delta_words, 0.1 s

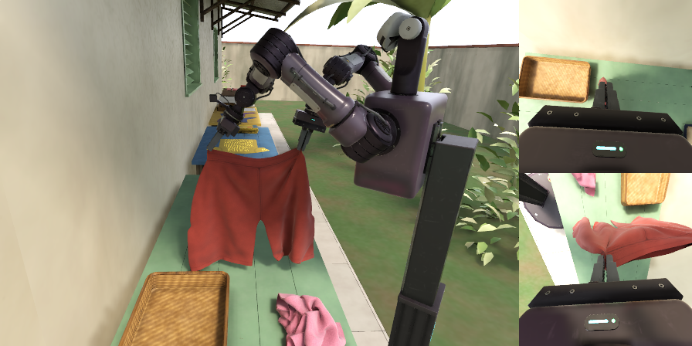R 158 308 1107, -26 97 -2, -96 -26 -8, 4. L -160 310 1082, -57 82 -4, -7 0 100, 2. Base. Camera 1625, 1 35 94, 100 -3 0

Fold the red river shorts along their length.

R right 3 down 2 away 1 tipaway 0 close 4 L left 1 down 2 away 1 tipaway 0 open 1 B500500500
